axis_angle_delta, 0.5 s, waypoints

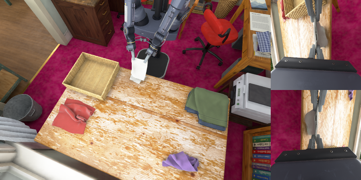R 487 -55 930, 54 32 -78, 79 13 60, 6. L 486 46 932, 55 -31 -77, -78 13 -61, 5. Base. Camera 1133 221 1837, -38 -17 -91, -33 94 -4

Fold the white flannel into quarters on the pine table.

right position: 0.2 -0.3 6.1; rotation: -0.02 1.00 -0.01 9.4; gripper: 0.7
left position: 0.0 -0.1 6.0; rotation: 0.01 1.00 -0.01 9.7; gripper: 0.0
base: 0.0 0.0 0.0
